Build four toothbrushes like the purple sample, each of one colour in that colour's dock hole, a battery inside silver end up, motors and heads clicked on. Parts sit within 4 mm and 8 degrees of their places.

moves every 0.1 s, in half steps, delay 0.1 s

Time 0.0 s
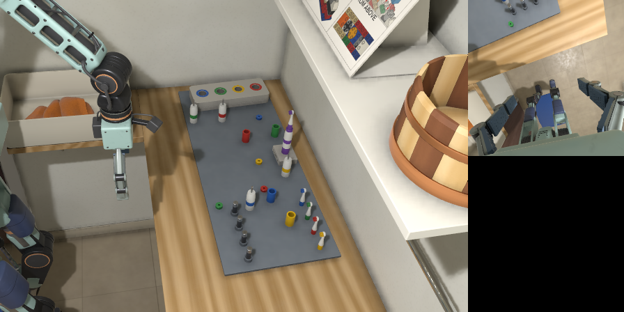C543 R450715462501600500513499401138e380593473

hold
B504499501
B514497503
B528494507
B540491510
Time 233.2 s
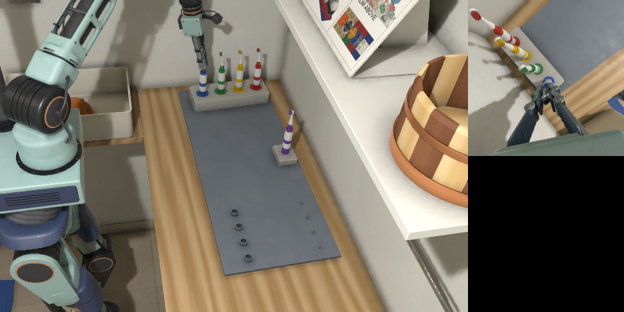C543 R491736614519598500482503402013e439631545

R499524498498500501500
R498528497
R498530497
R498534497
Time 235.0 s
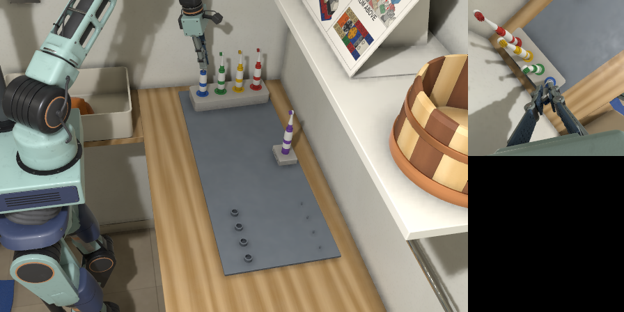C543 R492736615520598500482504402013e439631545

R500490500
R500486500
R498488501
hold
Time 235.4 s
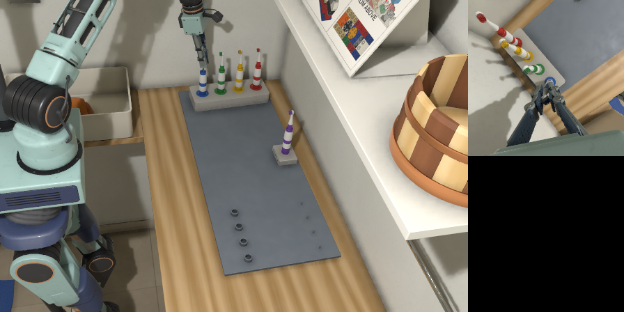C543 R492734615520598500482504402013e439630545

hold
hold
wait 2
R500502497500498500500
R498504494
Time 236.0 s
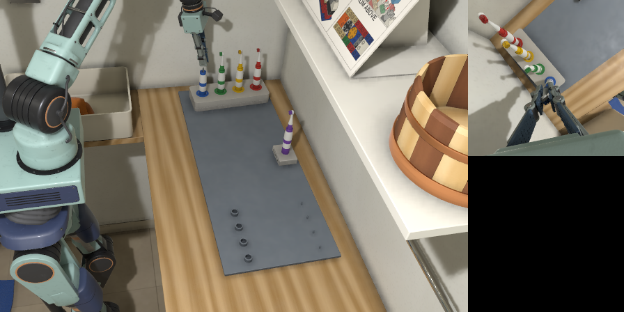C543 R492733615520598500482504402013e439630545

R498504494500496503500
R498504497
R500506497
R499508498
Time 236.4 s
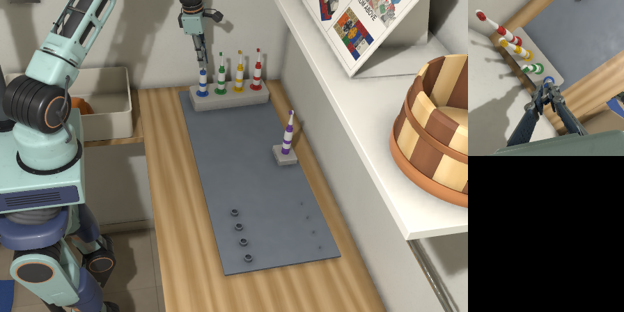C543 R491734614519598500485503401013e439629544

R500510500
R500510500
hold
hold
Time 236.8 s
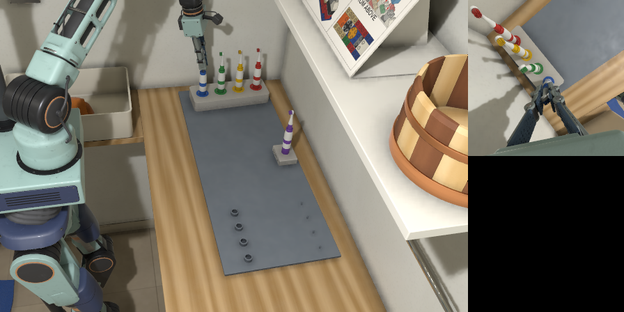C543 R491736614519598500485503401013e439630544

hold
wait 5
R500504500498500501500
R500506500
R500508500
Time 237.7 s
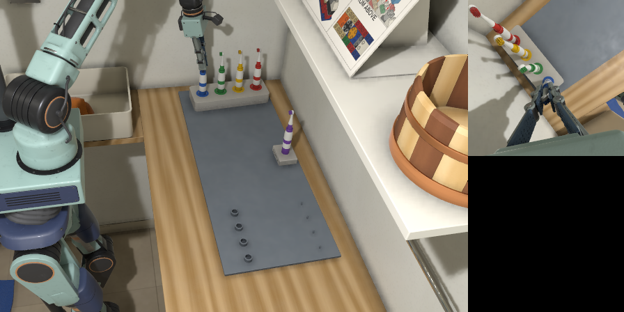C543 R491736614519598500485503401013e439630544

R500508500
R500510500
R500514500
R499514498
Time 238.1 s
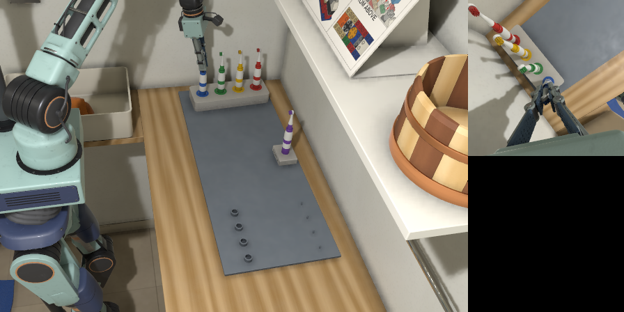C543 R491737614519598500485503401013e440631545

R499516498
R499514498
R499516498
R499518498
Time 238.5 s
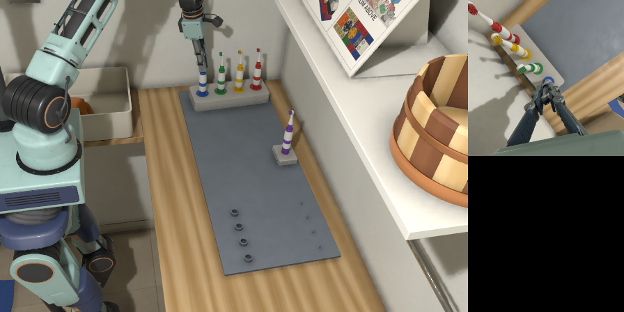C543 R491738614519598500485503401013e440631545

R498522497
R498524497
R498526497497500502500
R498528497
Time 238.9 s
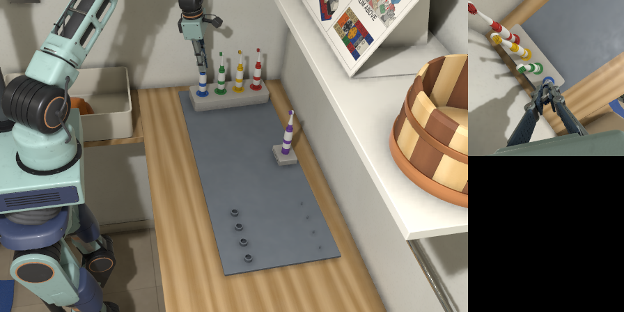C543 R491738614519598500485503401013e440632545

R499530496
R498526497
R498528497
hold
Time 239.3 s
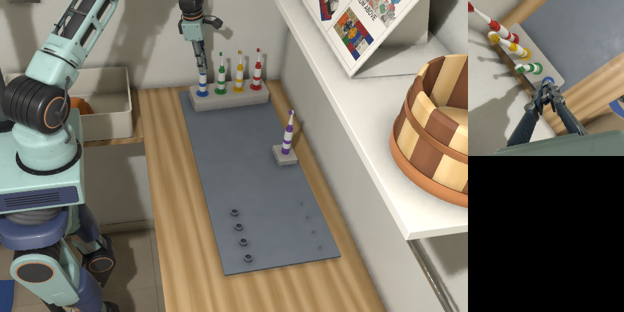C543 R491739614519598500485503401013e440632546

hold
R500516497
R502506499
R502502499
R500500500498500501513
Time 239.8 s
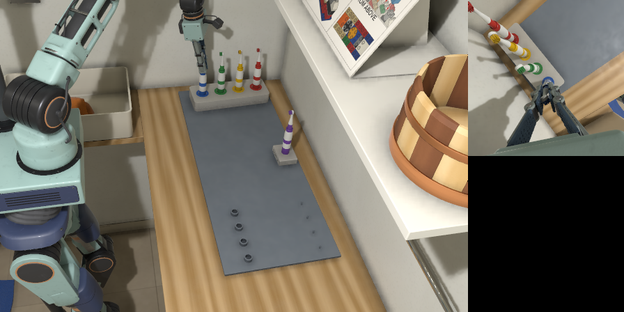C543 R491739614518598499485502401013e440632545

hold
hold
hold
R500498500
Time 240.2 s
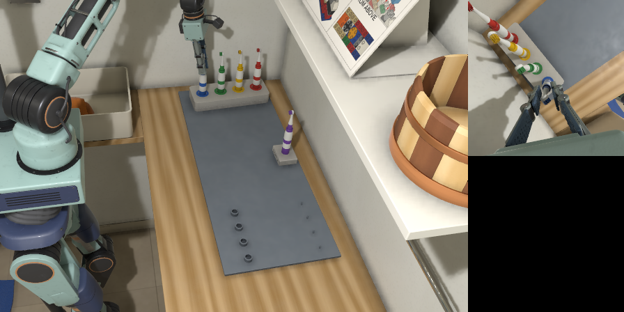C543 R491739614518598499485502401026e440632546

R500490500
R500478500
R500458500
R500440500
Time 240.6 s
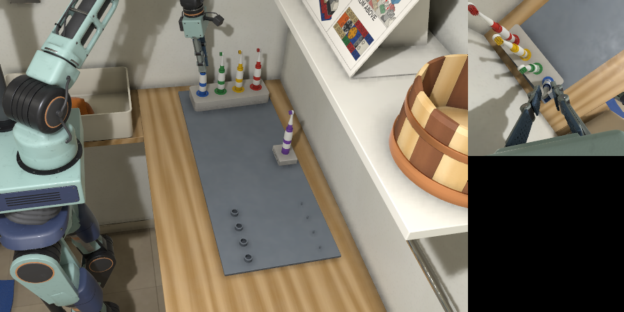C543 R491734614518598499485502401026e440630544

R500432500
R499434498
R494450492
R487464483500500500526
